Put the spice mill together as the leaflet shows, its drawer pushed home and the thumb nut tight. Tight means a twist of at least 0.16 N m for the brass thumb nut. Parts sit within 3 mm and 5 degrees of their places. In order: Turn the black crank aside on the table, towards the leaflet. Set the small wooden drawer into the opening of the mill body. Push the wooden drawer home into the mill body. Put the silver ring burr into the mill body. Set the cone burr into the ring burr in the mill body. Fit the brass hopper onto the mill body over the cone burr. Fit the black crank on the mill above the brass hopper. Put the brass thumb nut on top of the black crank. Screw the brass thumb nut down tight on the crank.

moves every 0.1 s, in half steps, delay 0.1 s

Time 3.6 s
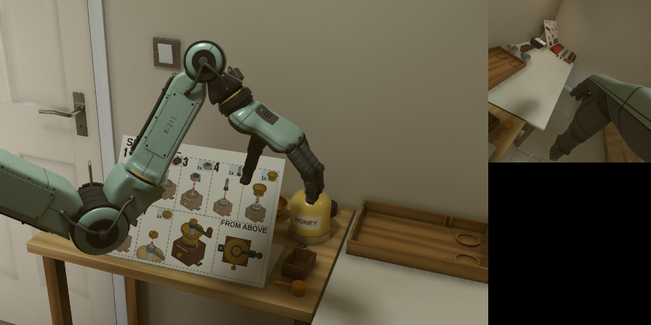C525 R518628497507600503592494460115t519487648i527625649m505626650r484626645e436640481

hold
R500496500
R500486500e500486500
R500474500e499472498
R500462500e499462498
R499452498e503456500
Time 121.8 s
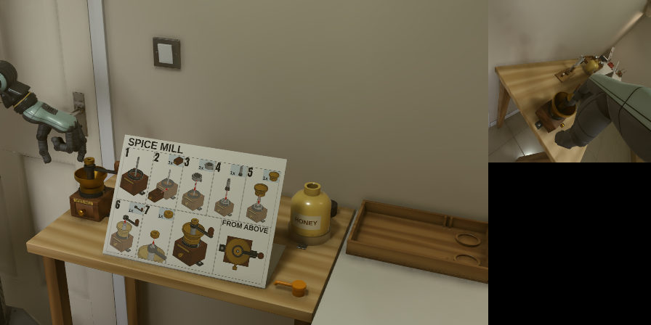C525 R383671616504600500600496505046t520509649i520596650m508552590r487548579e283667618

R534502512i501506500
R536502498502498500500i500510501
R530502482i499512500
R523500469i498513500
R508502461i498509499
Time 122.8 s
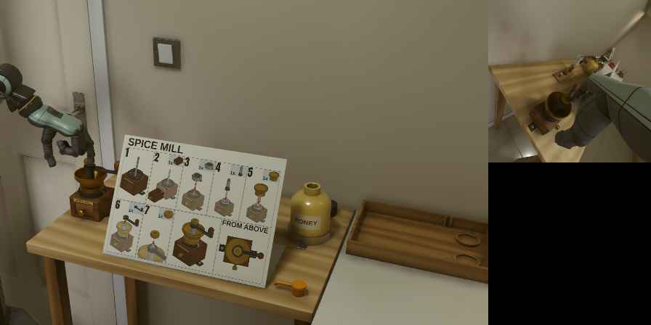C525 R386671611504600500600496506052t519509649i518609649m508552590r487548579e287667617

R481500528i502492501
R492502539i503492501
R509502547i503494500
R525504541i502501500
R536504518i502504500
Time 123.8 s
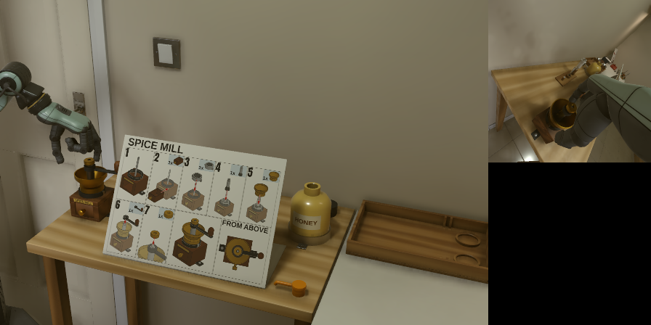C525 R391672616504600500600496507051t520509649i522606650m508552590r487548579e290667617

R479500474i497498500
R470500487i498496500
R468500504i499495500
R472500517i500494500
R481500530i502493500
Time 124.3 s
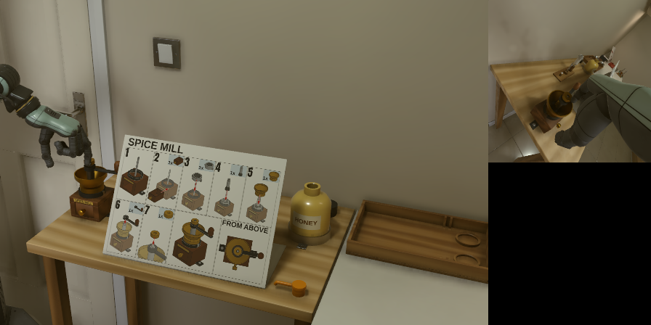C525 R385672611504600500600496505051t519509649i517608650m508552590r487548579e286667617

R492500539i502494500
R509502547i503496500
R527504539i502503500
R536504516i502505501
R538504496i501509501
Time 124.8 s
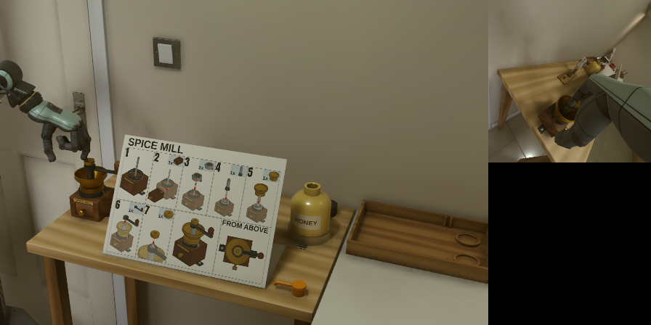C525 R385672620504600500600496506045t520509649i520594649m508552590r487548579e284667618

R530502479i500510500
R523500471i498510500
R524498477i498506499
R523496489i497502500
R514496500i498498500
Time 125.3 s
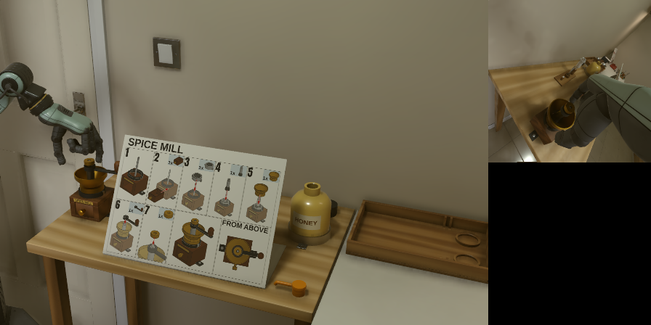C525 R393672615504600501600496506051t519509649i521606650m508552590r487548579e291667617

Ri499496500
hold
R500500500
hold
hold
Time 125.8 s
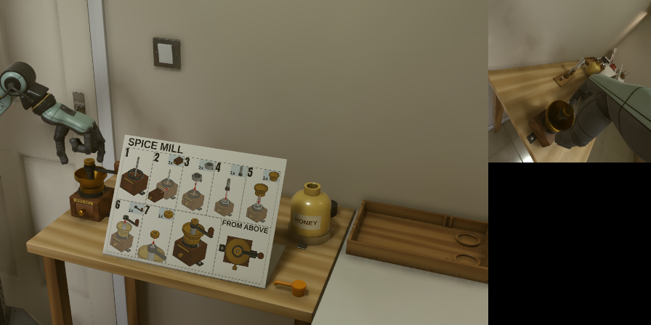C525 R394672616504600500600496506049t519509649i519603650m508552590r487548579e293666617

R490502499
R479504496
R480502486
R483502476
R477502476
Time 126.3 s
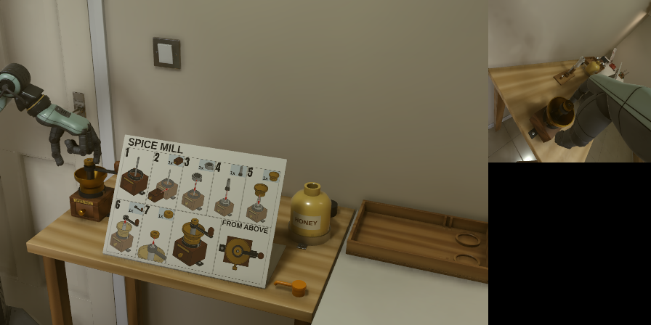C525 R391672614504600500600496506051t519509649i520606650m508552590r487548579e290667617

R468500486i500495501
R466500502i500493501
R468500518i501492501
R479502531i502491501
R493502541i503494500
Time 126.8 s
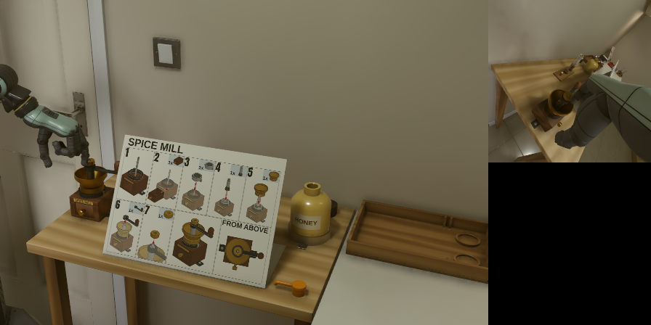C525 R383672612504600500600496504049t519509649i517603650m508552590r487548579e284667617

R506504556i503498500
R520504554i502503500
R537500526i501505500
R550498494i499505500
R543496471
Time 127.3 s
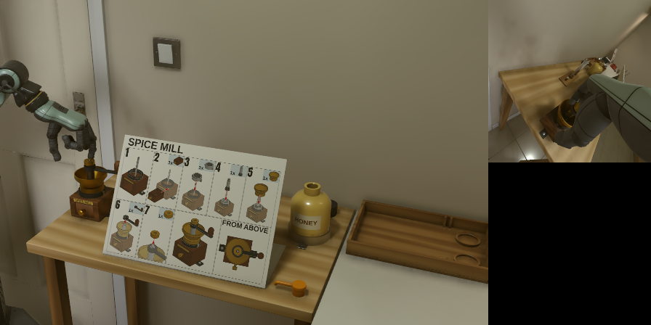C525 R388673622504600500600496506047t520509649i521600650m508552590r487548579e286667619

R530496458
R513496470
hold
hold
hold
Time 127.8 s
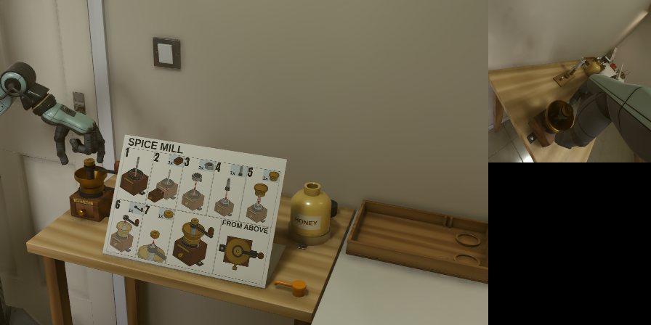C525 R394672615503600501600497506049t520509649i519602650m508552590r487548579e293666617

hold
hold
R506500499500488500500t500503497i500497497
R508498499500476498500t500506491i500496494
R510500499500472498500i500495492
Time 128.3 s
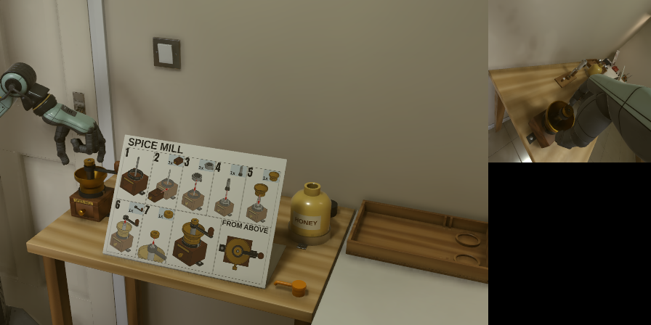C525 R395672616504600501599496512046t520511647i520600649m508552590r487548579e294666617

R510502499500472498500t500503494i500496492
R510500499502472498500t501503494i501496492
R510500499502472498500t502506490i502496492
R508504497500472498500t502506490i502496492
R508508497500472498500t501505493i501496494
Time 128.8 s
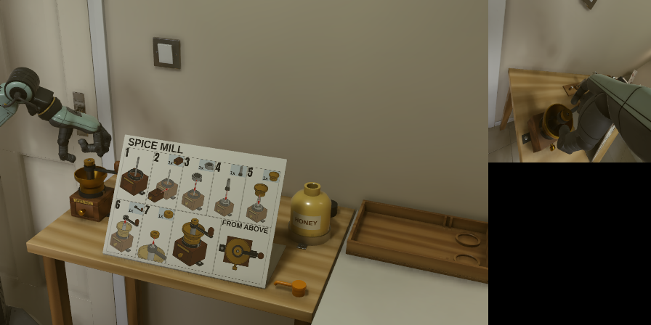C525 R397672615506600502592494538033t521520634i521592635m508552590r487548579e298665614

R510510499502472500500t500504497i500496497
R510510501502472500500t500503499i500496499
R506510499502472500500i500496500
R502510500500472500500t501502500i501494500
R500510500500472500500i501495500
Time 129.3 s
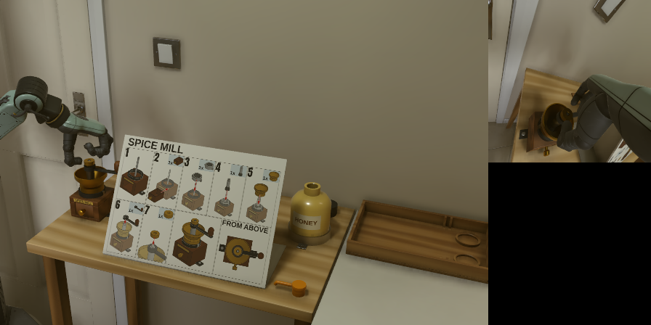C525 R399675615505600504578493562025t522525629i522586631m508552590r487548579e304663611

R500510500500472500500t500505500i501495500
R500510500500472500500i501495500
R502508502500474500500t500504500i501495500
R500506502500474500500t500503500i500495500
R500502500500472500500t500503500i500495500
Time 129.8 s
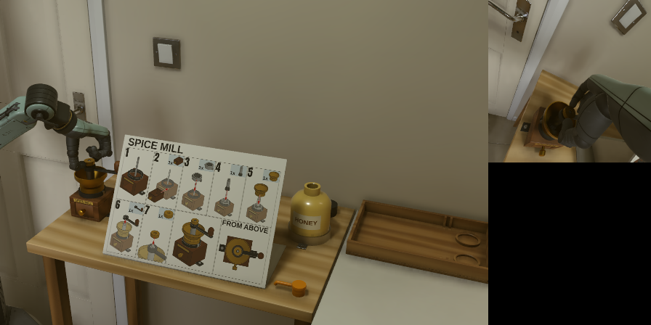C525 R399678616504600505559493580015t522531629i524578631m508552590r487548579e309661608

R500500500500472500500t500503500i500495500
R500500500500474502500t500504500i500500499
R498500500500484502500t500501500i500498499
R498500500502494500500t500502499i501495498m500500499
Rt500504497i501492497m500500496r500500497
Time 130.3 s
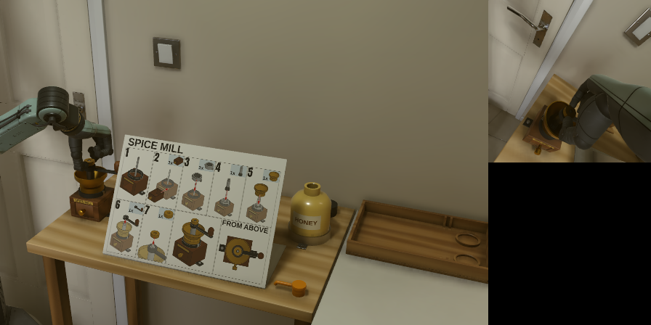C525 R399678616503600506541493591011t522534629i523576631m508552590r487548579e316659606

Rt501507497i502490496r500500496
Rm500500496
Rt500507497i502490496m500500496r500500497
R498498500500504500500i501491496m500500496r500500497
R498498498500518500500t500505498i501492497m500500496r500500497
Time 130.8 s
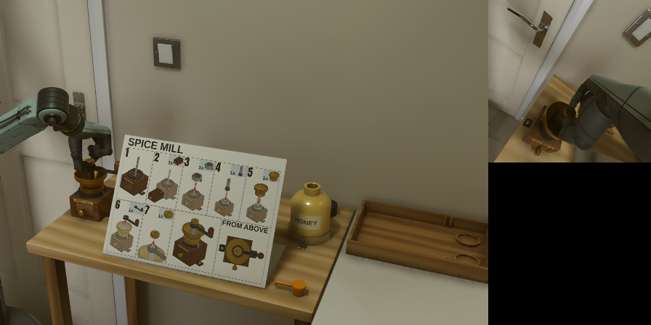C525 R400678616503600507542493591009t523535628i524575631m508552583r487549575e316659606

R498498498500536500500t500504498i501493497m500500496r500501497
R498500498498554500500m500500496r500501497
R498500498498566500500t500503499i501494498m500500497r500501497
R498498498500572498500m500501497r500501497
R498500498500574498500t501502499r500501498
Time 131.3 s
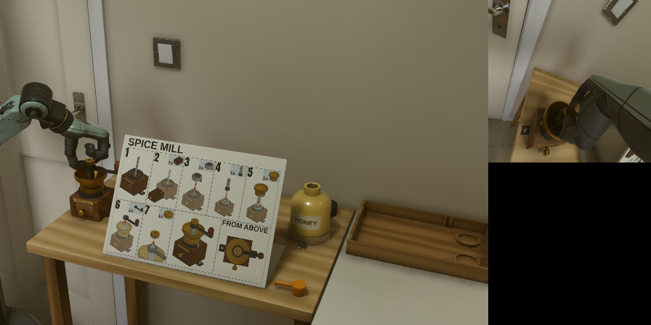C525 R399678615505600504577494563009t522535629i524575631m508552578r487550570e306663610

R498500498500574498500m500501499r500501499
R498500498500572498500m500500501
R498500500498572500500
R498500500498572500500r500500501
R498500500500564498500m500500501
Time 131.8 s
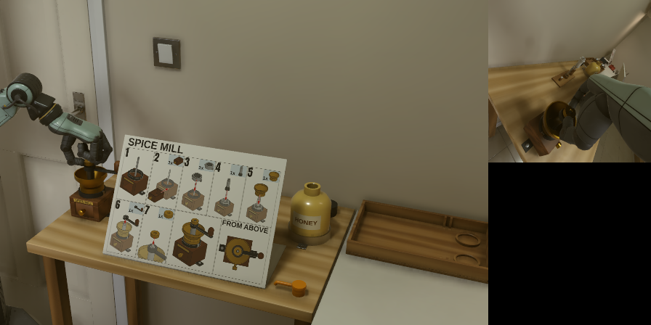C525 R399678615506600500600494499010t522535629i524575631m508553577r487551568e292666617

R498500500500552498500i501495498
R500500500498530500500
R500500500
hold
hold
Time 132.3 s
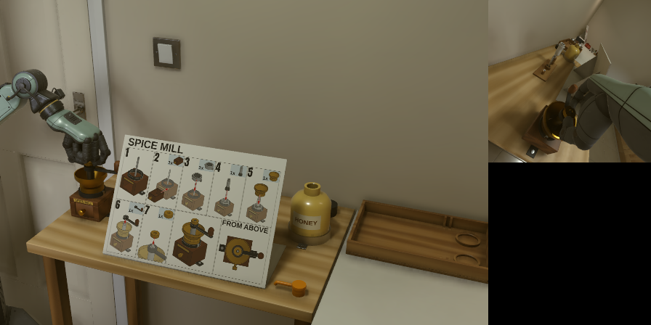C525 R398678614507600498595493468010t522535629i524575632m508553578r487551569e291667619

Rt501507497i501491496m500500502r500500502
Rt501512494i502486493r500500501
Rt502516492i503482490m500500499
R500500500500502500500r500501498
R500498500500516500500t502517493m500501497
R498498500500530500500r500501498
R498498500500536500500
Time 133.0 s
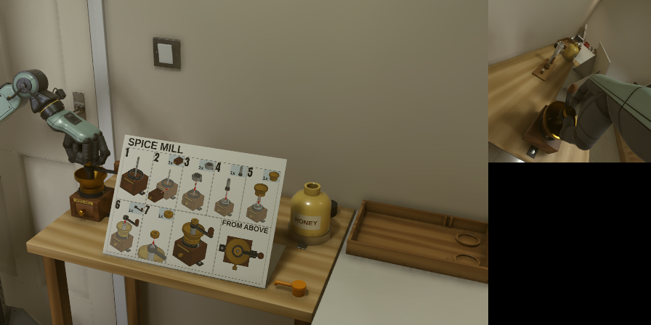C525 R398678614507600497593493464009t522535629i524574631m508554577r487552569e291667620

R498498500500536500500
R498498500500536500500
R500498500500536500500
R500498502500536500500
R498498500500536500500
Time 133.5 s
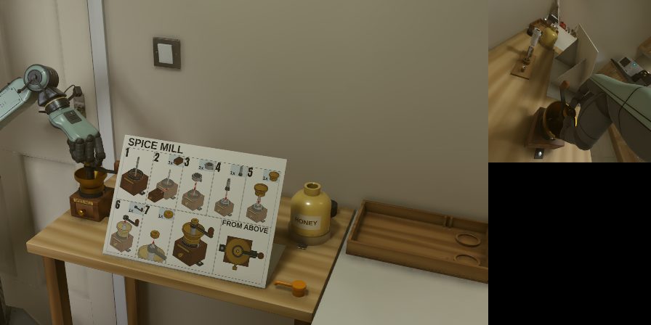C525 R398678615506600496575493435009t522535629i524574631m508554576r487552568e295666622

R500500500500538500500
R500498500500538502500
R498498500500536502500
R498498500498534500500
R500498500498522500500
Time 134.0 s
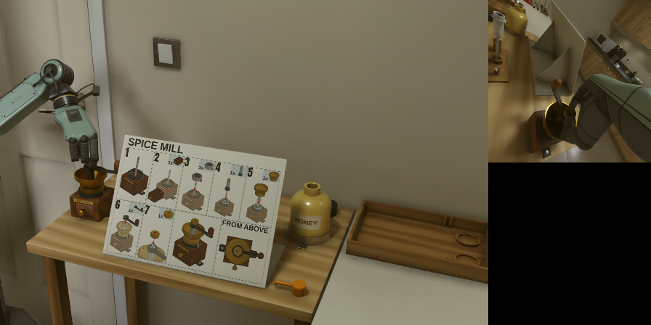C525 R398678615504600494548493413009t520536629i524574631m508554576r487552568e303664625

Rt505517492i503483491m500500499r500500499
hold
hold
hold
R498498498500500500500t505513494i503487494
Rt502504498i501495498
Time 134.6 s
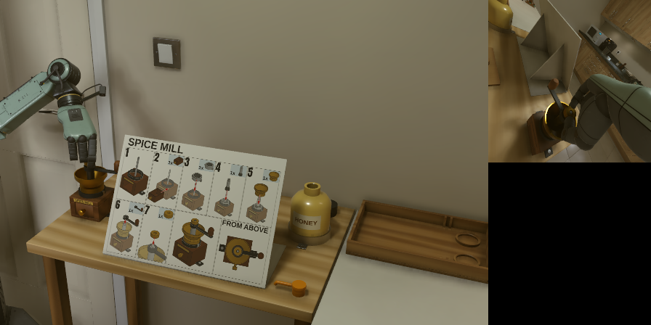C525 R398678615503600493540492409009t519536629i524574631m508554576r487552567e306663627

R500500500500498500500t500499500i500499500
R500500500500496500500i499500500
R500500498502484500500t500499500i500500499
R500500498502468500500t500499499i500501499
R500500498500450500500t500497500i500503499
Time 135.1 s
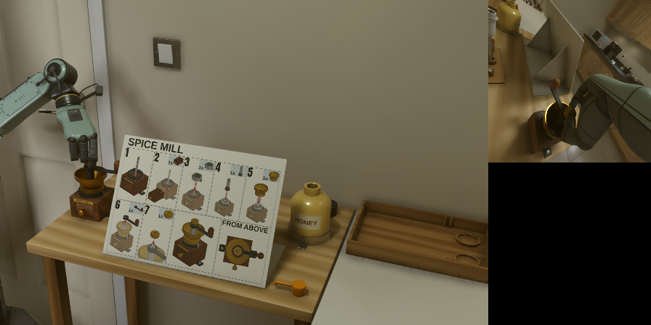C525 R398678615503600494549493413012t519534629i524575631m508554576r487552567e304663626

R500500498500436500500t501494499i499507499m500499504r500499504
R502500498500432500500t502494499i499507499m500498508r500497507
R502500498500432498500t502497500i499504500m500498509r500497508
R502500500502430498500t502502500i500501500m500499508r500498508
R502500500502430500500t501504500i500499500m500500506
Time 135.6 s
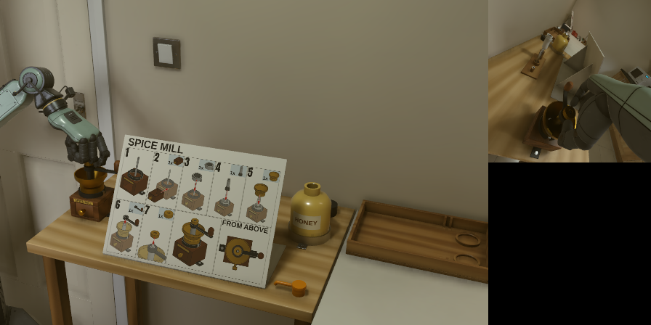C525 R398678614506600496589493456021t521527628i523583630m508552584r487549575e293666621

R502500500500430498500r500500504
R502500500502432498500m500501502
R502498500502440500500m500500501
R504498500502450500500m500500501
R502500502500470500500
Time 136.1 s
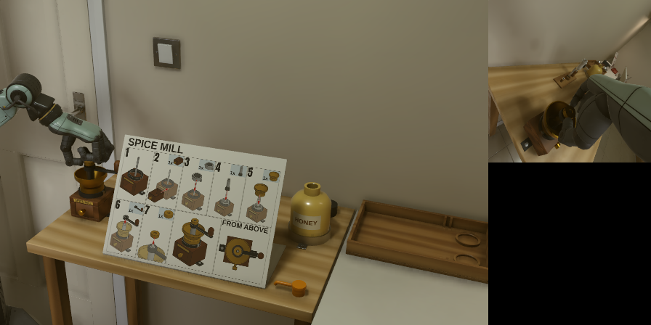C525 R399677615507600501599493515017t522531628i523582630m508552589r487549580e292666617

hold
hold
hold
hold
Rt500501500i500499500
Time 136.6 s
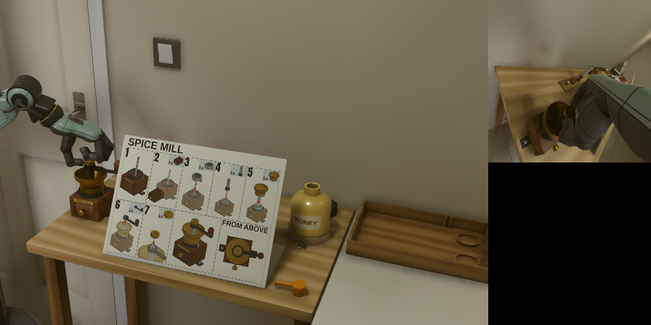C525 R399677615507600501597493524017t522531628i523582630m508552589r487549580e294666616

Rt500504500i500495500
hold
Rt500501500i501495500
Rt500498500i500495500
Rt500501499i500497499
